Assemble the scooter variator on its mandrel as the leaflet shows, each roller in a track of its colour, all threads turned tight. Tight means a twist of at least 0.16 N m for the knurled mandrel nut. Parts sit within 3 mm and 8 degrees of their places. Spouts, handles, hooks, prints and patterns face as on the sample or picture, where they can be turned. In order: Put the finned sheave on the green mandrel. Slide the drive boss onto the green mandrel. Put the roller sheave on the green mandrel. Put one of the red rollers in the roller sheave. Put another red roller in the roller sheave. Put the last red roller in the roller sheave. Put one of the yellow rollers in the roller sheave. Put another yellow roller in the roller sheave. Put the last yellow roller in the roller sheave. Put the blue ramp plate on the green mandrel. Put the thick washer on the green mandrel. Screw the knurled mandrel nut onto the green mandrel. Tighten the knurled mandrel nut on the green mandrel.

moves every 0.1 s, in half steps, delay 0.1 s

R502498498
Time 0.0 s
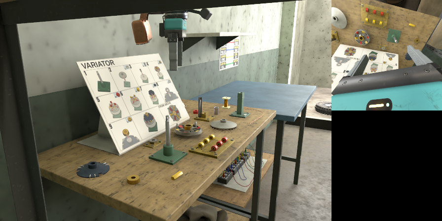C515 R506521446500600500485500401110

E505510
E517531
E529553
E533559
E525545
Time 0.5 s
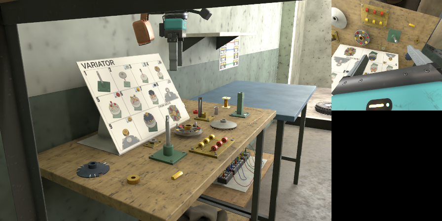C515 R506521446500600500485500401110

hold
hold
hold
hold
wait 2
R514510514503506504460
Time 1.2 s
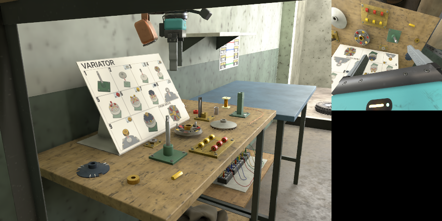C515 R506521446500600500485500401110

R529524530503512508460
R549542553506520511460
R561554570509526515464
R570564581512532516500
R574568586510534516500
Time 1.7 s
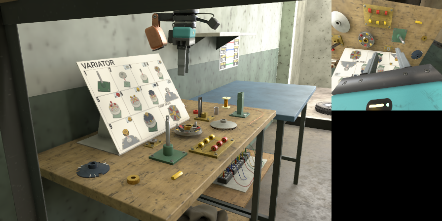C515 R514529456493600504473502404042

R575568588511534515500
R575570588513534517500
R575568585512534517500
R575568586512534516500
R576570588511534517500
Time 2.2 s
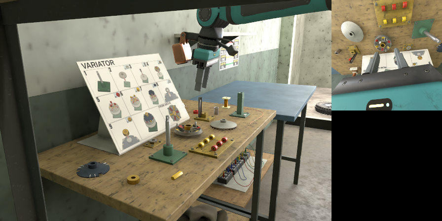C515 R531546477482597515447503415042

R577570589512534516500
R576570588513534518500
R574568585512534516500
R568562579510530515500
R561554569510526513500
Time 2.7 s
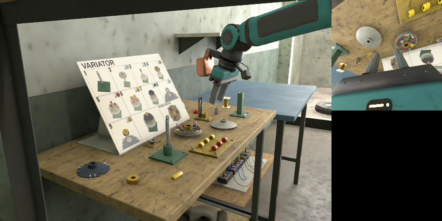C515 R545560494476594526429502430042

R548542554509522511500
R535530539507516507500
R519516521
R509506507
hold
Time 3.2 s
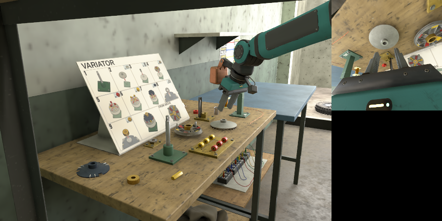C515 R553568504474591533421500439042

hold
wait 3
R501496498
R502494497
hold
hold
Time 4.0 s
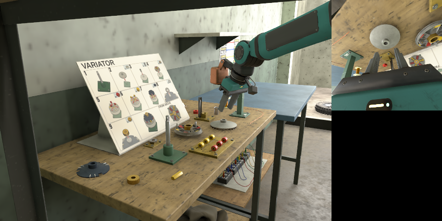C515 R554567503474591534421500439042

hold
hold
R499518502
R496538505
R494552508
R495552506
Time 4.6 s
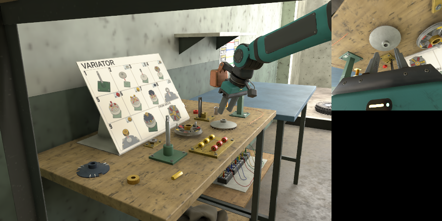C515 R553573504474591534421500439042

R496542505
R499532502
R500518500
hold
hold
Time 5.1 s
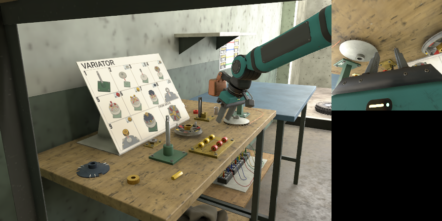C515 R552580505474591534421500439042

hold
R503478500
R509460505500502500500
R535454520500508500500
R562460537500514500500
R577472547502518501500
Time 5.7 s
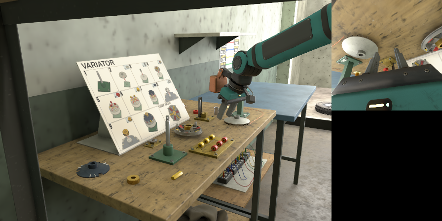C515 R555574507475591534419500441042

R574482545502518501500
R559486535502514501500
R543490525500510500500
R527494514
R513496505
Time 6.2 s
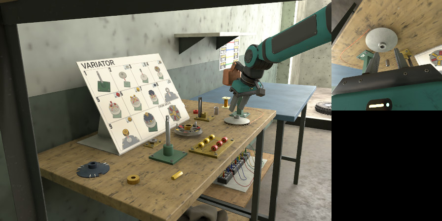C515 R568571516478590537413499450042

hold
hold
hold
R500510500
R499524502
R500536504
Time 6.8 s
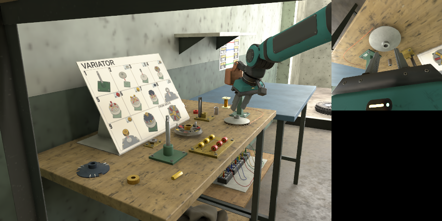C515 R569573516479590537413500450042

R500536504
R501528503
R500522500
hold
hold
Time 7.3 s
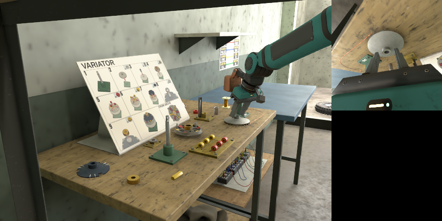C515 R569579517479590537413500450042

hold
hold
R501498498500500500478
hold
hold
hold
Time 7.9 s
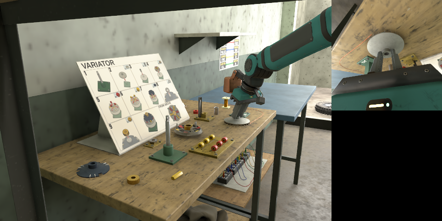C515 R568580517479590537413500450024

R500486496
R496468491500498500495
R479450472502494501500
R455444446502488501500
R434444422502484501500
R424444409500480500500
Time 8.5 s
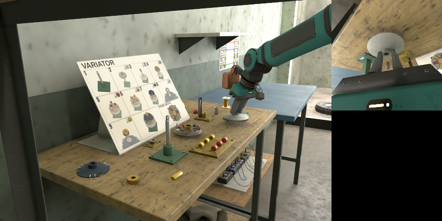C515 R562571510477590536416500446024

R421446406500478500500
R421448404500478500500
R421448404500478500500
R420448404499478502500
R420446406499478502500
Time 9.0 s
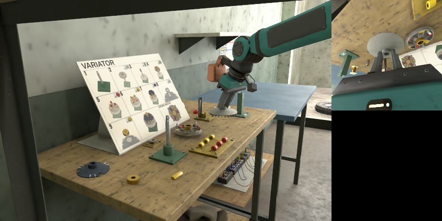C515 R546562492473590533425501434024

R419448405499478501500
R419448405499478501500
R420448404499478501500
R421448404500478503500
R421448405501478502500
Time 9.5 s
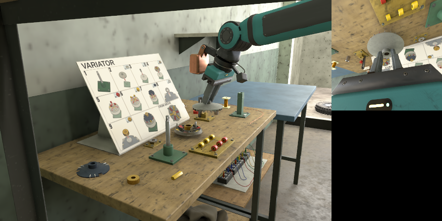C515 R527550470467590527437501422024

R424450409500480500500
R431454419498482501500
R444462434498484501500
R459472450498488501500
R474480467
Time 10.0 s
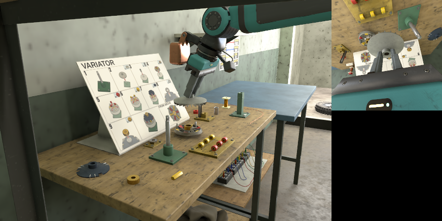C515 R514542455464591523447501415024

R487488482501496502500
hold
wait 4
R503496501
hold
R503498501
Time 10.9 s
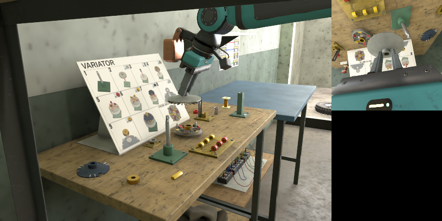C515 R511541452463590522449501414024

hold
hold
hold
R491496484
R477496469
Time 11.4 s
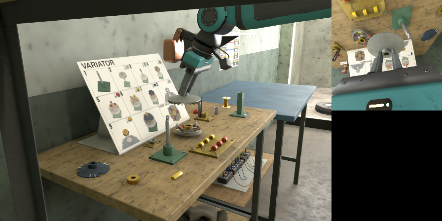C515 R510541451463590522449501414024

R461498449
R448500436
R447504434
R453510440498498501500
R468516458
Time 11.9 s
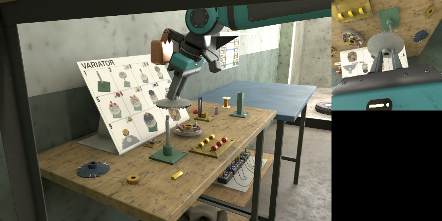C515 R501542440463590523449501414024

R484522477
R495524491
R501522497
R502520499
R502520499
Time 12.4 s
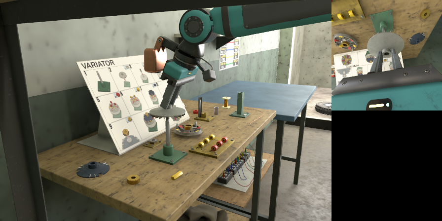C515 R498548437463590522450500414024

R502526499
R502532499
R502542499
R503550498
R503558498
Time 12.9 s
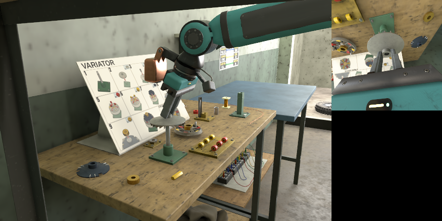C515 R498557437463590522450500414024

R503558498
R502556499
R503550501
R503538501
R502526499
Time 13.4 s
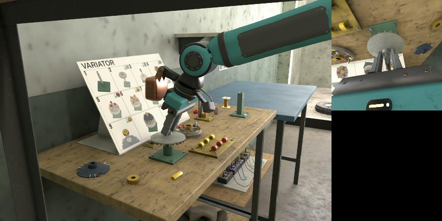C515 R498569437463590522450500414024

R502514499
hold
hold
hold
R502498499500500500510
hold
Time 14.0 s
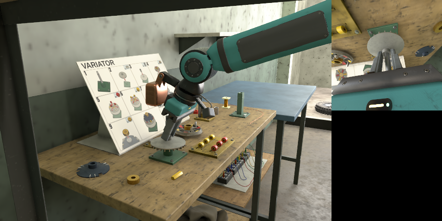C515 R498570437463590522450500414025

hold
hold
R503494501
R503474501
R502446499
R502408499
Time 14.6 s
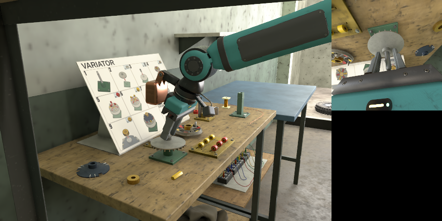C515 R499565437463590522450500414034

R504386502500502500500
R516386528500508500500
R531406556500514500504
R546446589500522500500
R556480611500528500500
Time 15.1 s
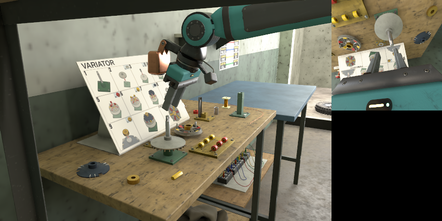C515 R503546445465590524444500417038

R561504623500530500500
R564514627503532500500
R567516629503532500500
R567518628503532500500
R566516629501532499500
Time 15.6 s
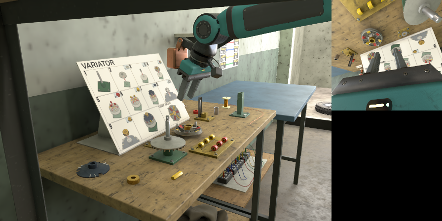C515 R516548472470590531427500432038

R566516629501532499500
R566518629503532500500
R567516627503532500500
R566516626503532499500
R567516627503532499500
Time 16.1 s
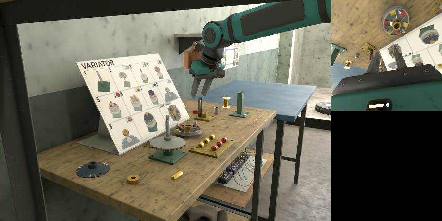C515 R531552502479590538412500453038

R566518628503532499500
R566516627503532499500
R566516628502532501500
R565518626502530501500
R566522625502530501500
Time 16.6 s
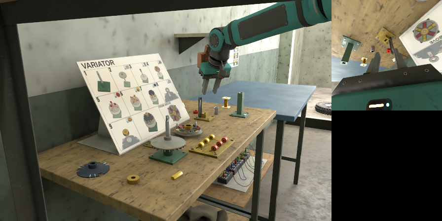C515 R543556527487590542404499473038

R561532620502530499500
R550550598502526499500
R537568572502518498500
R522568540
R512554520500506500500
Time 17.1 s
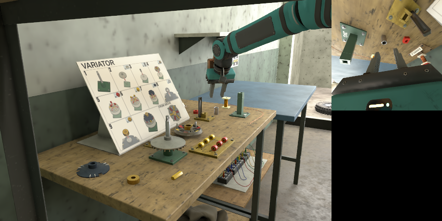C515 R553568547495590544401500489038

R506532505500502500500
hold
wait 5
R500496498
R500496496
hold
